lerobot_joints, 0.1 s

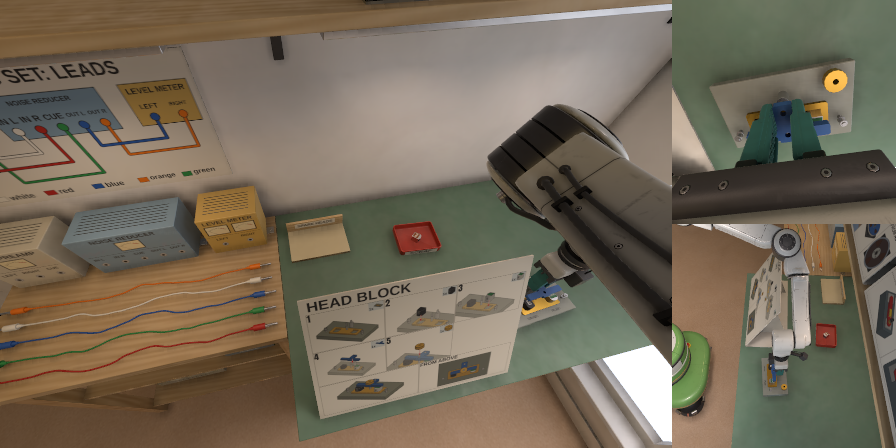R joints 11 80 125 73 -91 -54 90, 667 -367 68, -1 0 -100, 6 -100 0, 19. Torso joints 588. Base. Camera 514 178 680, 58 -14 -80, -24 -97 0
{"j1.pos": 11.1, "j2.pos": 80.5, "j3.pos": 125.1, "j4.pos": 72.8, "j5.pos": -91.0, "j6.pos": -53.8, "j7.pos": 90.3, "grip.pos": 20, "t1.pos": 587.9, "forward.pos": 0.0, "left.pos": 0.0, "turn_left.pos": 0.0}

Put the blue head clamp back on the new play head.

{"j1.pos": 11.3, "j2.pos": 79.8, "j3.pos": 125.2, "j4.pos": 72.2, "j5.pos": -90.6, "j6.pos": -53.4, "j7.pos": 90.3, "grip.pos": 12, "t1.pos": 587.8, "forward.pos": 0.1, "left.pos": 0.0, "turn_left.pos": 0.0}
